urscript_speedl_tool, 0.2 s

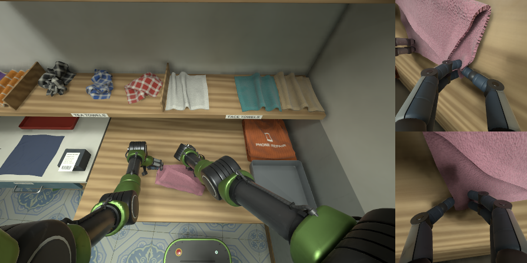R -14 981 439, -9 99 13, -100 -9 -3, 24, tips 0 -21 146, 12 20 147, -12 20 147. L -221 980 438, 54 84 4, -83 55 -7, 0, tips 0 8 144, 12 -6 146, -12 -9 147. Base. Head 0 54. Camera 1002, 0 82 58, 100 0 0

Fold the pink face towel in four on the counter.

speedl(in_tool([0.000, 0.016, 0.010, -0.09, 0.00, -0.03]), a=5) # right
rq_move(224) # right
set_thumb([0.000, 0.012, 0.000]) # right
set_index([0.000, -0.009, -0.001]) # right
set_middle([0.000, -0.012, 0.000]) # right
speedl(in_tool([0.000, 0.000, 0.000, 0.00, 0.00, 0.00]), a=5) # left
rq_move(255) # left
set_thumb([0.000, 0.000, 0.000]) # left
set_index([0.000, 0.000, 0.000]) # left
set_middle([0.000, 0.000, 0.000]) # left
set_base([0.000, 0.000, 0.00])
set_head([0.00, 0.00])
